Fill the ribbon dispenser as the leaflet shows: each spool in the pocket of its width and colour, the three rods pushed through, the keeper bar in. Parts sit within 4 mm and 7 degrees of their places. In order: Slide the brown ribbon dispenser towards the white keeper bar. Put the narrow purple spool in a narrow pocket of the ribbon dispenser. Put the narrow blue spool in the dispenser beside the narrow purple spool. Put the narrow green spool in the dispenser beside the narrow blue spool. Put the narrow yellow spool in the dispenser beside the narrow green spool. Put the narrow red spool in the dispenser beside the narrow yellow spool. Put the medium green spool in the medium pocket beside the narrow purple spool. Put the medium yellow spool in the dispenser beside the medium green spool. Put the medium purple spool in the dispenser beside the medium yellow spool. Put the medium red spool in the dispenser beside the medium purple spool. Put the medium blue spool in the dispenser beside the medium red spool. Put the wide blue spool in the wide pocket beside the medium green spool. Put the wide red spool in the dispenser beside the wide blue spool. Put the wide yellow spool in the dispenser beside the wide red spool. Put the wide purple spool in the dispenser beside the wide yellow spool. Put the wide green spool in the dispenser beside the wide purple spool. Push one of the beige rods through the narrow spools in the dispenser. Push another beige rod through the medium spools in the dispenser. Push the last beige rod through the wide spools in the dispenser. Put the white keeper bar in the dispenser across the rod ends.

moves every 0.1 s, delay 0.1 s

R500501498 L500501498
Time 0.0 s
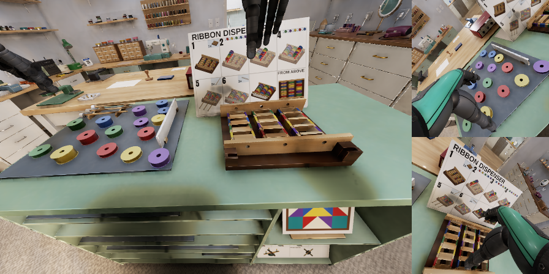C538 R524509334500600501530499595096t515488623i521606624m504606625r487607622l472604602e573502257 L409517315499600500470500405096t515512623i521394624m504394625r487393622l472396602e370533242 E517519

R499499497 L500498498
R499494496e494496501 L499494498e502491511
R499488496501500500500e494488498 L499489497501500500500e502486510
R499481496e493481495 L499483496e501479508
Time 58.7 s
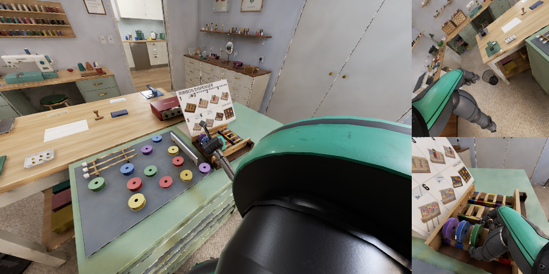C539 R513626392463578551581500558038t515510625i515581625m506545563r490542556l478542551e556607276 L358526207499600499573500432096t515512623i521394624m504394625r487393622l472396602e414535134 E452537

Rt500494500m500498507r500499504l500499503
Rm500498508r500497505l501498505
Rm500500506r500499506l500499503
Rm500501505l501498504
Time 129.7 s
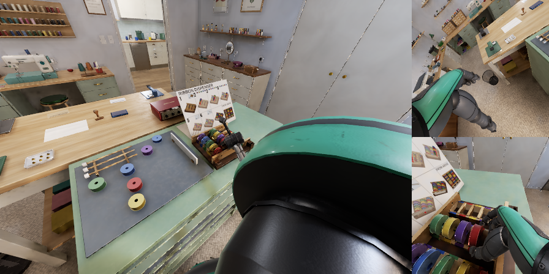C539 R535625397465581547581500559033t515512625i514577625m506545563r490543556l478542551e560606276 L358526207499600499573500432096t515512623i521394624m504394625r487393622l472396602e414535134 E452537

hold
Rt500510499i501491499
Rt500503500i501497500
Rt500499500i500501500
Rt500499500i500501500
Rt500498500i500502500
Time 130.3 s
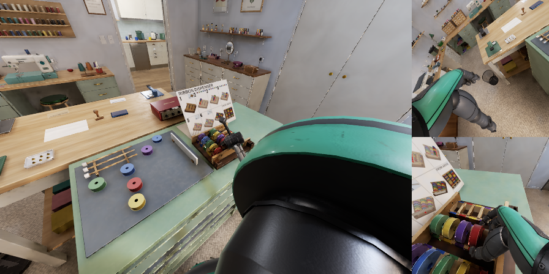C539 R535625397465581547581500559036t514511625i515578625m506545563r490543556l478542551e560606276 L358526207499600499573500432096t515512623i521394624m504394625r487393622l472396602e414535134 E452537

Rt500498500i500502500
Rt500494500i500507500m500500502r500499501l500499501
Rt500494500i500509500m500499506r500499502l500499502
Rt500496500m500498507r500498506l500499506
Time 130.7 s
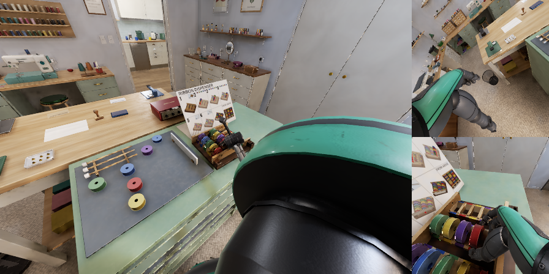C539 R535625397465581547581500559044t514506625i515585625m506544565r490542557l478541551e560606276 L358526207499600499573500432096t515512623i521394624m504394625r487393622l472396602e414535134 E452537

Rt501499500m500499507r500499505l501498506
Rm500500506l501499509
R502502499r500498503l501499508
R502501499r500499503l500500507
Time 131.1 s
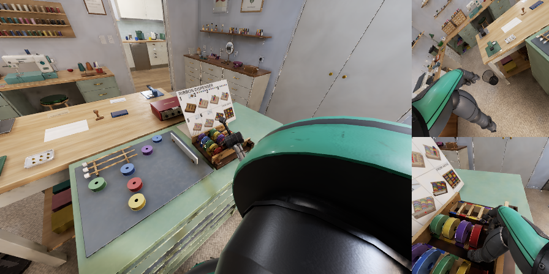C539 R535625397465581547581500559046t515505625i515588625m506543573r490540562l479539560e560606276 L358526207499600499573500432096t515512623i521394624m504394625r487393622l472396602e414535134 E452537

R502493499m500500501r500499503
R501482499l500500503
R499469500501499499500r500501501l501500500
R495463500501497497500r500501501l501500499
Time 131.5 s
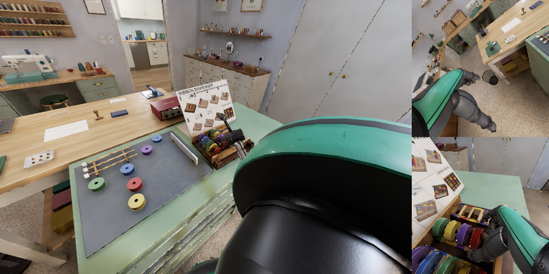C539 R535617397465581547580500559046t515505625i515588625m506543574r490540565l479539564e559606278 L358526207499600499573500432096t515512623i521394624m504394625r487393622l472396602e414535134 E452537

R481468501501491491500l500500498e497494531
R466479502502485484500l500500498e499492534
R456490504503480478500l500500498e498491536
R452496505504478476500l500500498e494490537
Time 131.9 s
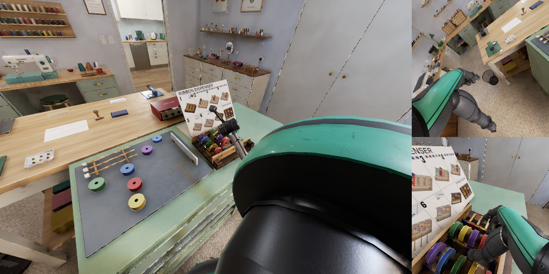C539 R522607398475586544565482573046t515505625i515588625m506543574r490541566l479539562e562604286 L358526207499600499573500432096t515512623i521394624m504394625r487393622l472396602e414535134 E452537

R450499504504477475500l500500498e491488538
R449500503504477475500e486487539
R450502503503477475500
R450504503503477475500
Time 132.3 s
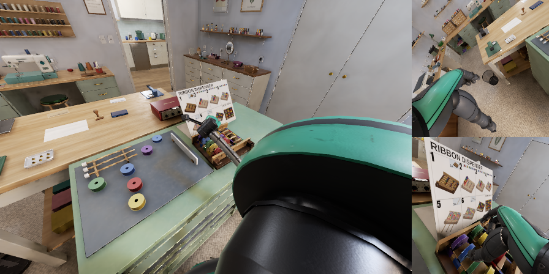C539 R501607401494590543527460588046t515505625i515588625m506543574r490541566l479539560e561599298 L358526207499600499573500432096t515512623i521394624m504394625r487393622l472396602e414535134 E452537

R449506504503476475500
R449507503504476476500
R450508503504476476500
R450509503504477476500
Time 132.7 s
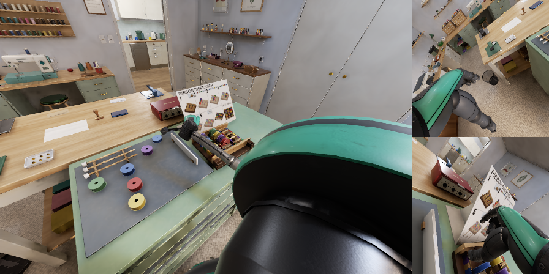C539 R480610403512587548481455587046t515505625i515588625m506543574r490541566l479539560e554594309 L358526207499600499573500432096t515512623i521394624m504394625r487393622l472396602e414535134 E452537

R450510503503477475500
R450511502503476475500
R450511502503476476500
R450512501503476476500
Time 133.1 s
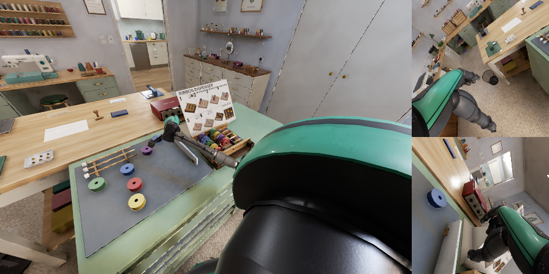C539 R459614405526577558439467572046t515505625i515588625m506543574r490541566l479539560e541589317 L358526207499600499573500432096t515512623i521394624m504394625r487393622l472396602e414535134 E452537

R451512501503477477500
R454512501503478478500
R461510500503481481500
R468508499502484485500
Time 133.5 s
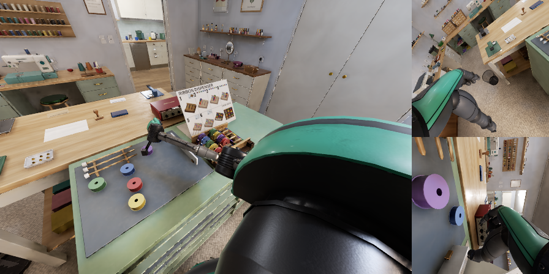C539 R440618408531564570413490548046t515505625i515588625m506543574r490541566l479539560e526583320 L358526207499600499573500432096t515512623i521394624m504394625r487393622l472396602e414535134 E452537

R476504498501488490500
R484501496501491494500
R493499496
hold
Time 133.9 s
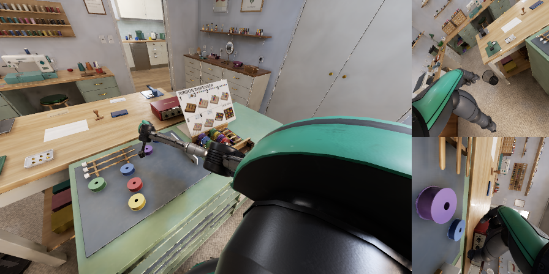C539 R433620408530560575407500537046t515505625i515588625m506543574r490541566l479539560e519580321 L358526207499600499573500432096t515512623i521394624m504394625r487393622l472396602e414535134 E452537

R500498497
hold
R500497496500499501500
hold
hold
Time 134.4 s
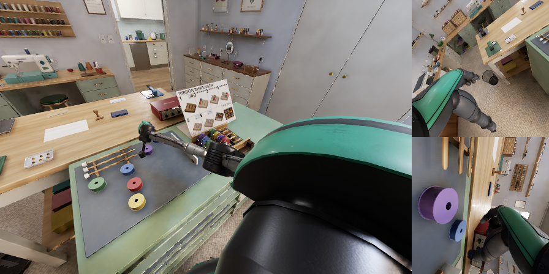C539 R433620408529560574407500536046t515505625i515588625m506543574r490541566l479539560e519580321 L358526207499600499573500432096t515512623i521394624m504394625r487393622l472396602e414535134 E452537

hold
hold
R500496497
hold
hold
R500496496
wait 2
R500502496
R499509496
R498514496500499502500
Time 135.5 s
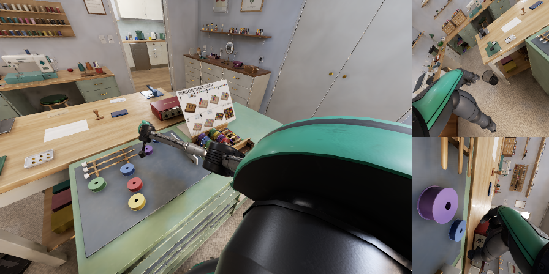C539 R432621408529560574407500536046t515505625i515588625m506543574r490541566l479539560e518580320 L358526207499600499573500432096t515512623i521394624m504394625r487393622l472396602e414535134 E452537

R497514496
R497511495501498502500
R496506493
R496502493
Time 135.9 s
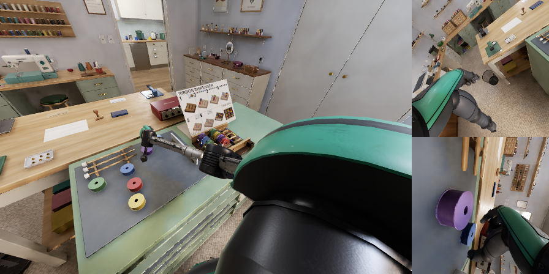C539 R432630408529560574407500536046t515505625i515588625m506543574r490541566l479539560e516581319 L358526207499600499573500432096t515512623i521394624m504394625r487393622l472396602e414535134 E452537

R496499493
R495495493
R494492492501498503500
hold
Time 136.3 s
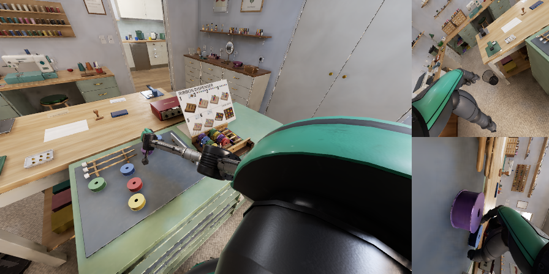C539 R432633408529560574407501536046t515505625i515588625m506543574r490541566l479539560e515581318 L358526207499600499573500432096t515512623i521394624m504394625r487393622l472396602e414535134 E452537

R495489493
Rt500502500i501498500
Rt500507500i501492500
Rt500511500i500488500
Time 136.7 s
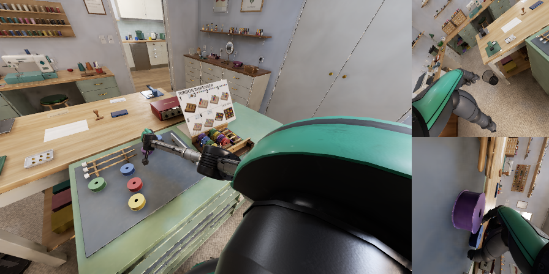C539 R432633409529560574407500536045t515506625i515587625m506543574r490541566l479539560e515581318 L358526207499600499573500432096t515512623i521394624m504394625r487393622l472396602e414535134 E452537

Rt500510500i500488500
Rt500510500i500488500
Rt500500499i500498500
Rt500505499i500495499m500500499r500500498l500501498
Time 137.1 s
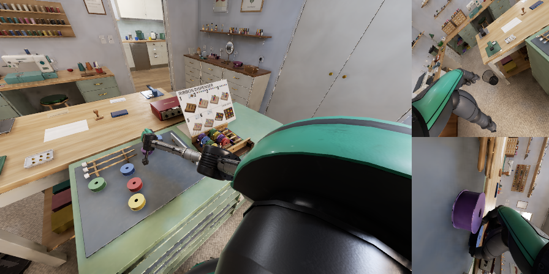C539 R432633409529560574407500536033t515512625i515578626m506543574r490541566l479539560e515581318 L358526207499600499573500432096t515512623i521394624m504394625r487393622l472396602e414535134 E452537

Rt500510499i501491498m500500497r500500497l501500497
Ri501490498
Rt501513499i502488499m500500497r500500497l501501497
Rt501513499i501488499m500500497r500500497l501500497
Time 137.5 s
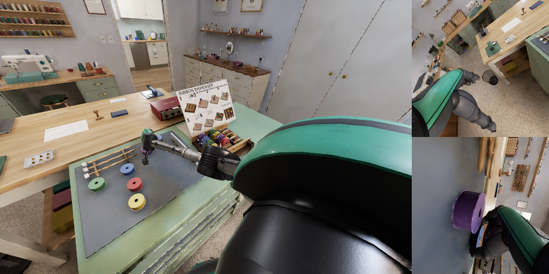C539 R432633409529560574407500536033t515512624i515577625m506543571r490540563l479539557e515581318 L358526207499600499573500432096t515512623i521394624m504394625r487393622l472396602e414535134 E452537

Rm500500497
Rm500500497r500500497l500500498
R494487492
R496480493m500500497r500500497l500500498
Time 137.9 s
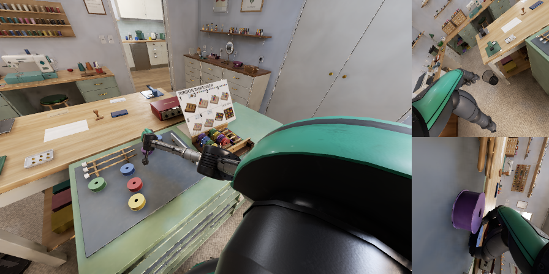C539 R432633408529560574407500536032t515513624i515577626m506544567r491540559l479539554e515581318 L358526207499600499573500432096t515512623i521394624m504394625r487393622l472396602e414535134 E452537

R498471495501499502500m500500497r499501497l500501498
R505461496500502503500
R514456496499506506500m500501498l500501499
R528456494499513513500e512497507
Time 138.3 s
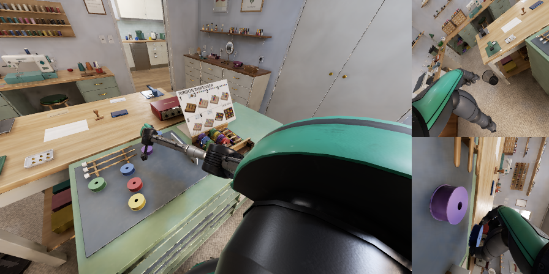C539 R436621408530562573408498540032t515513624i515577626m506544564r490541557l478540552e521581321 L358526207499600499573500432096t515512623i521394624m504394625r487393622l472396602e414535134 E452537

R542460492498520519500m500501498r500502499l500501499
R554465492497525522500
R559469493496528523500
R561471493496529523500
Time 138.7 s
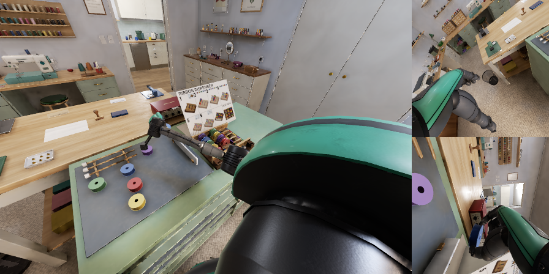C539 R455605404531573560430474567033t515513625i515577626m506545562r490543556l478541551e538585321 L358526207499600499573500432096t515512623i521394624m504394625r487393622l472396602e414535134 E452537

R562475492496529524500
R562482492496529524500
R562489492496529523500
R563495492496529523500
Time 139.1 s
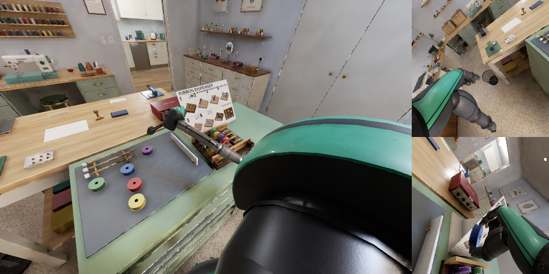C539 R479597401524586545473461588033t515513625i515577626m506545562r490543556l478541551e551590315 L358526207499600499573500432096t515512623i521394624m504394625r487393622l472396602e414535134 E452537

R563500491496529524500e510511486
R563505491496529524500
R563509491496529524500
R563512490496529524500
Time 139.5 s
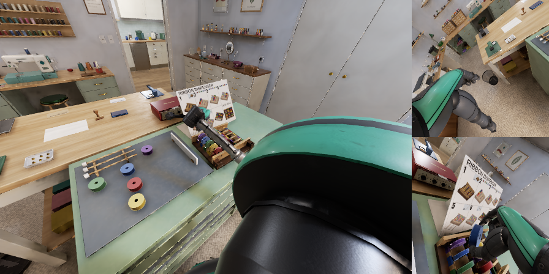C539 R504597397507594534523465591033t515513625i515577626m506545562r490543556l478541551e560595305 L358526207499600499573500432096t515512623i521394624m504394625r487393622l472396602e414535134 E452537

R563515490496529523500
R561518490496528523500
R558519490496526522500e492510481
R551518490496523519500e491508487
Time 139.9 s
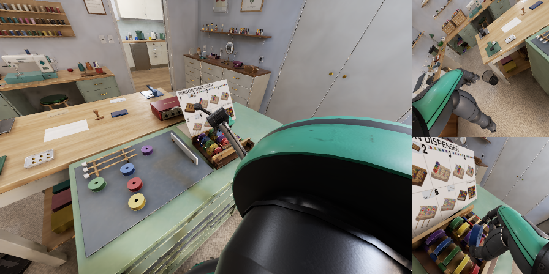C539 R527603393487594531564484575033t515513625i515577626m506545562r490543556l478541551e562602291 L358526207499600499573500432096t515512623i521394624m504394625r487393622l472396602e414535134 E452537

R542516492497519516500e490506493
R530514494498514511500
R519509496499509507500
R510505497
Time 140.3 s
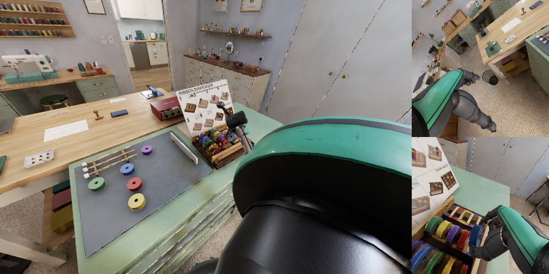C539 R540608390477592532580499560033t515513625i515577626m506545562r490543556l478541551e561604285 L358526207499600499573500432096t515512623i521394624m504394625r487393622l472396602e414535134 E452537

R504503498500502501500
hold
R501501499
hold
hold
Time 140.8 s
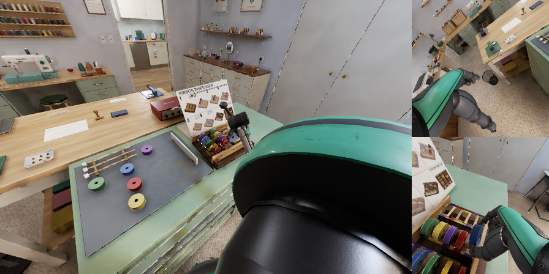C539 R541608390477592532581500558033t515513625i515577626m506545562r490543556l478541551e561604284 L358526207499600499573500432096t515512623i521394624m504394625r487393622l472396602e414535134 E452537

hold
R501502499
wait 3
R500510499
R499519500
R497525501
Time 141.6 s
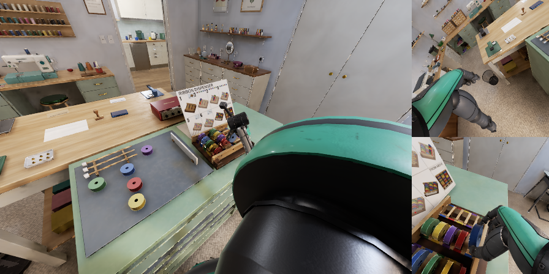C539 R540611390477592532581500558033t515513625i515577626m506545562r490543556l478541551e560605283 L358526207499600499573500432096t515512623i521394624m504394625r487393622l472396602e414535134 E452537

R497525501
R499520500
R500513499
R500507499500500501500
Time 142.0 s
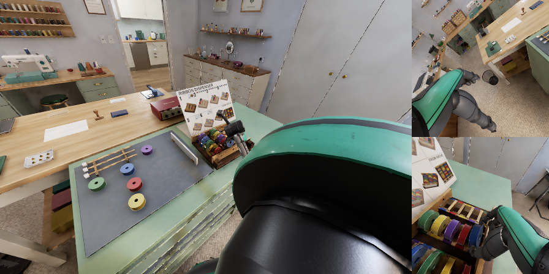C539 R539620391477592532581500559033t515513625i515577626m506545562r490543556l478541551e560605281 L358526207499600499573500432096t515512623i521394624m504394625r487393622l472396602e414535134 E452537

R500506499
R502506498503500503500
R503506496506500505500
R505507494508500506500e501501493
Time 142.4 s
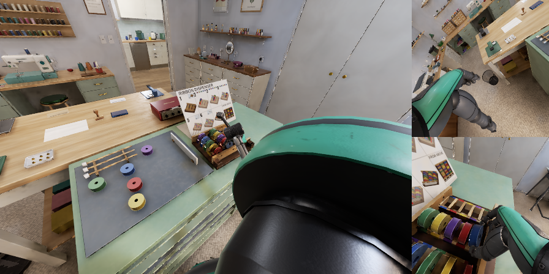C539 R539622391475590535581500559033t515513624i515577626m506545562r490543556l478541551e560606277 L358526207499600499573500432096t515512623i521394624m504394625r487393622l472396602e414535134 E452537

R505508494509500507500e507499492
R505509494509500507500e508498494
R504508495507500506500e505498497
R503506497504500503500e499500504
